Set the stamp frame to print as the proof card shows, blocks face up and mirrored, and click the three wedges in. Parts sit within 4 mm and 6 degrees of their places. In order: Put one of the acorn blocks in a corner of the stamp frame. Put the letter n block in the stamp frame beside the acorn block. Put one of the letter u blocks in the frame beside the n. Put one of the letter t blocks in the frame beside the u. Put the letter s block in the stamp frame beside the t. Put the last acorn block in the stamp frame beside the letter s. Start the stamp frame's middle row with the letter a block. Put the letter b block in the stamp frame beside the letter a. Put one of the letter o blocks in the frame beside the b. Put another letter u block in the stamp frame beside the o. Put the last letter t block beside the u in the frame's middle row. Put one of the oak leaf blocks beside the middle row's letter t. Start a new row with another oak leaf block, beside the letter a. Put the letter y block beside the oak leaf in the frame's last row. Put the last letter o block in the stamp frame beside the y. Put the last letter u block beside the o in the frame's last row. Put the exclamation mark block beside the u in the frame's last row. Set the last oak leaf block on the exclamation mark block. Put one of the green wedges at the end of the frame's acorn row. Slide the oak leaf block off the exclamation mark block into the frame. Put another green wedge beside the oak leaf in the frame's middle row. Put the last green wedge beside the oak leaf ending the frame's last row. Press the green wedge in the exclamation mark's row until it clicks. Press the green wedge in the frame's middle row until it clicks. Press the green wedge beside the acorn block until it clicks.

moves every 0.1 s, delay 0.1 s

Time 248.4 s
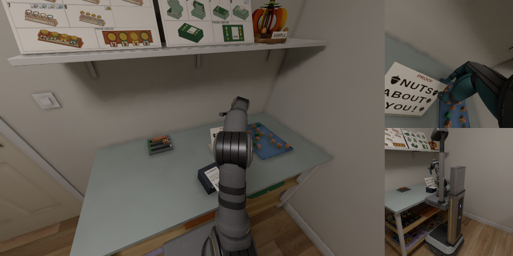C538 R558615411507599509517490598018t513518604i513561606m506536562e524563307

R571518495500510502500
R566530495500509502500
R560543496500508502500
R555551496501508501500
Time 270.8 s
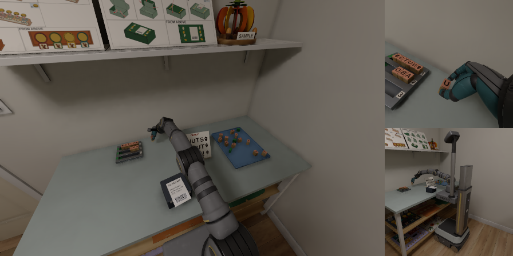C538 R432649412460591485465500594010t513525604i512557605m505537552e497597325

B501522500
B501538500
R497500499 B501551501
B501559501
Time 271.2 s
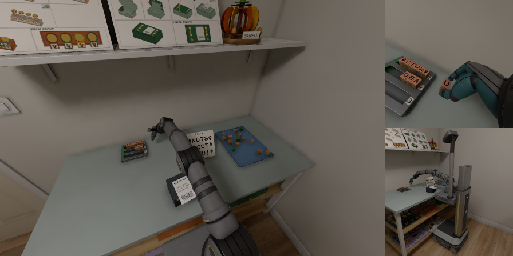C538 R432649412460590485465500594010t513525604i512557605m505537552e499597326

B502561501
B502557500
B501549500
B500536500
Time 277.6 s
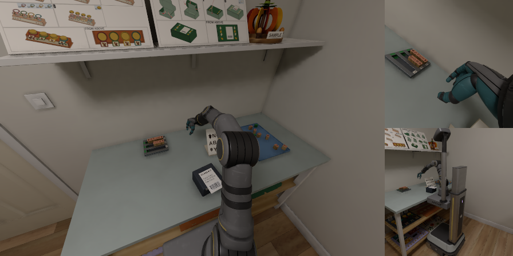C538 R493626403473596496458493591019t512518604i513561605m505537562e527563307

R568474488502496496500
R570478488502497496500
R571484487502497495500
R572491487502497495500
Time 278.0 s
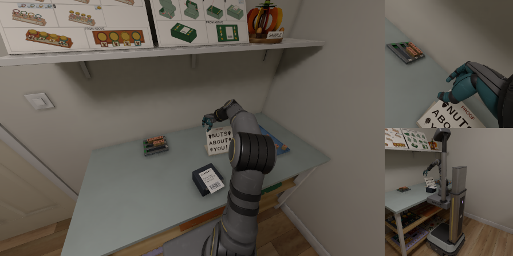C538 R520617398479598497453492588019t512518604i513561605m505537562e533560302

R572497487503496495500
R572505488503496495500
R571512488503496496500
R568521488502497496500
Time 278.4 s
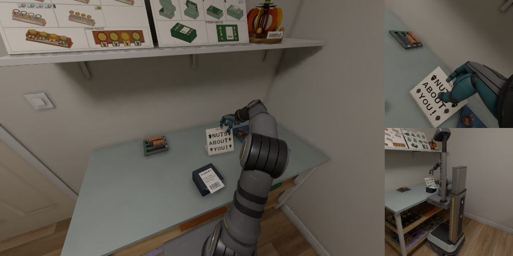C538 R545616394485599500449492586019t512518604i513561605m505537562e539561301

R565530488502497496500
R561538489502497496500
R558544490503497496500
R556547490503497496500
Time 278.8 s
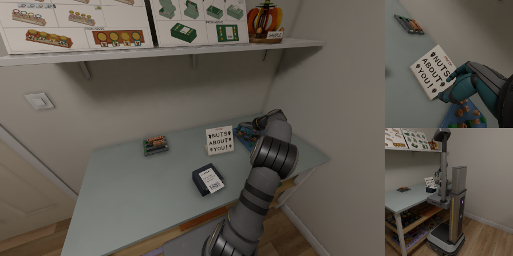C538 R568627390489599503445492583019t512518604i513561605m505537562e548565304

R554549490503497496500
R551547491502498497500
R545544492502498497500
R535536494
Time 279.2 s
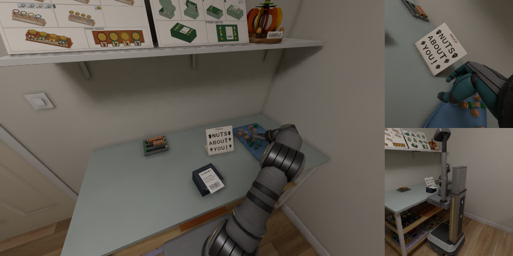C538 R587643387492600506442491581019t512518604i513561605m505537562e559575307

R525527495501499498500
R515517497
hold
hold
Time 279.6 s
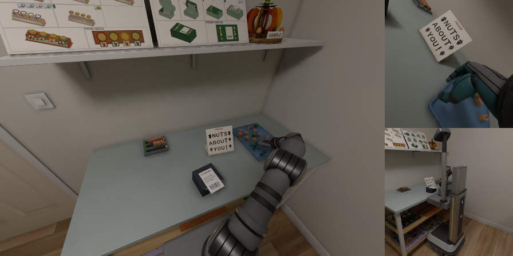C538 R596653385494600507441491580019t512518604i513561605m505537562e565583309

hold
hold
B500496500
B500487500
B499473500
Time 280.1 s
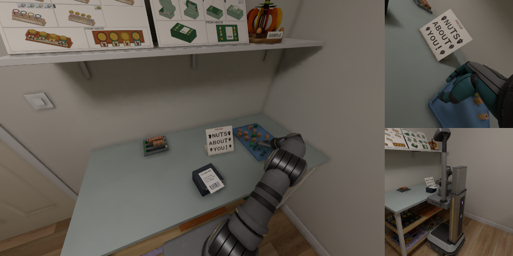C538 R596653386495600507441491580019t512518604i513561605m505537562e566583309

B499459500
B499448500
B499440501
B498435501
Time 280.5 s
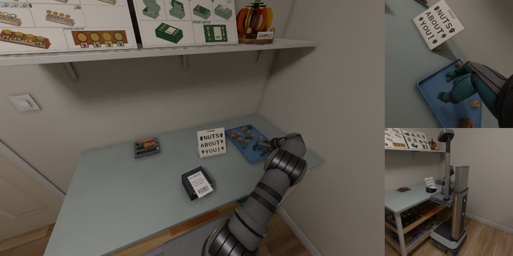C538 R596653385495600507441491580019t512518604i513561605m505537562e563583308

B498433500
B499434500
B499439500
B499447501
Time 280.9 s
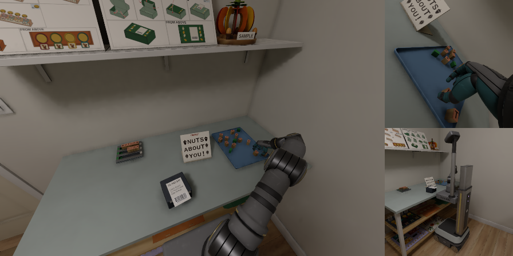C538 R596653385494600507441491580019t512518604i513561605m505537562e562583308

B499459500
B499471500
B500485500
hold
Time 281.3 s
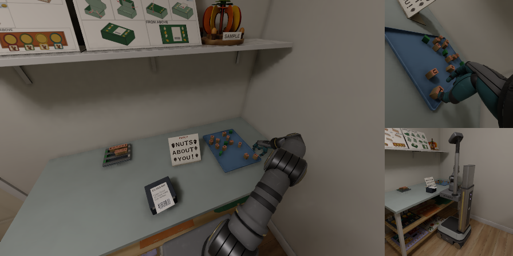C538 R595653385494600507441491580019t512518604i513561605m505537562e564583309

hold
hold
hold
hold
